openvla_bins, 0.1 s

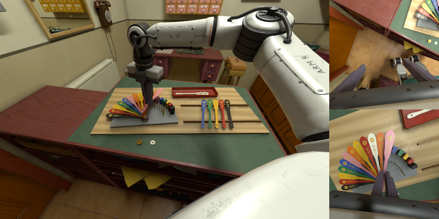R -72 -36 520, 0 72 70, 91 29 -30, 8. L -408 46 153, 0 72 69, 91 -28 29, 128. Base. Head -24 44. Camera 430, 0 -72 -69

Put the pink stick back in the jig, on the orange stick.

128 130 130 128 128 128 1 128 128 128 128 128 128 255 128 128 128 128 128
